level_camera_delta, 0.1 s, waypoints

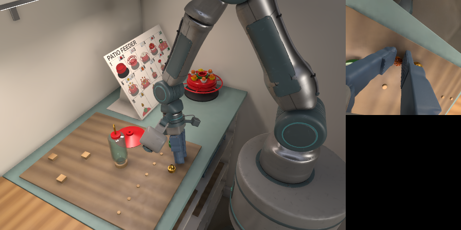R 15 671 621, 14 94 -31, -28 -26 -93, 15. Base. Camera 694, -1 61 79, 100 1 0

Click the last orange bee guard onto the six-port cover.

R500480500500501500499 B500500500
